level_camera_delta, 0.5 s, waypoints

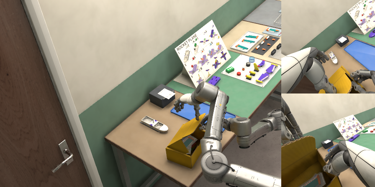R 127 1292 1307, -84 54 6, -1 -12 99, 7, tips 16 37 135, 26 64 137, 6 57 136, -11 53 131. L 71 1173 1290, -4 100 4, 71 5 -70, 91, tips 10 2 134, 25 -105 136, 6 -105 135, -11 -105 131. Base. Camera 2218, -9 62 78, 99 15 0

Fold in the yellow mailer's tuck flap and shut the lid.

R525485506500500500528t498486499i500514499m500520500r500522500 L500500500500500500501t500501499i500500500m501500500r500500500 B500500500
